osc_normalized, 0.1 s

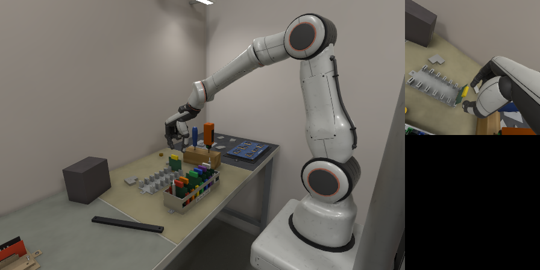R 671 4 143, 0 -1 -100, 100 9 0, 27, tips 22 33 177, 22 101 178, 9 61 105, -14 57 94, -30 55 84. Base. Camera -31 611 494, 64 -71 -30, -74 -67 -1

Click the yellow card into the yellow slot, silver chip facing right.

[0.047, 0.010, -0.022, 0.000, 0.000, 0.000, 0.60, 0.000, 0.000, 0.000, 0.000, 0.000, 0.000, 0.000, 0.000, 0.000, 0.000, 0.000, 0.000, 0.000, 0.000, 0.000, 0.000, 0.000, 0.000]
